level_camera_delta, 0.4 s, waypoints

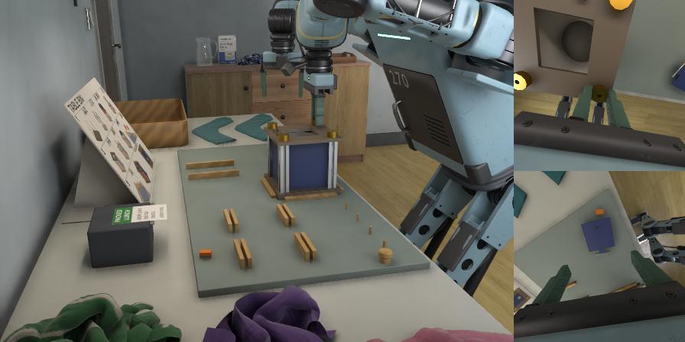R 71 252 1467, -1 100 -1, 99 1 -11, 98. L 148 280 1217, 0 100 0, -15 0 99, 24. Base. Camera 449, -1 32 95, 100 2 0

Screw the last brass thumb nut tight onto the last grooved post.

R500501500500500500500 L499500501500611499492 B500500500
